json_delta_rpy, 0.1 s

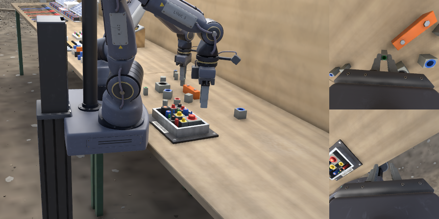R 290 -321 1083, 0 0 -100, -30 -95 0, 33. L 494 488 915, 0 0 -100, -59 -81 0, 18. Base. Camera -195 -1515 1534, 27 90 -35, 96 -27 5

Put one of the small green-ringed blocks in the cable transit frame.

{"left": {"position": {"x": -4.0, "y": -8.6, "z": 15.9}, "rotation": {"roll": 0.0, "pitch": -0.1, "yaw": -1.4}, "grip": 0.09}}
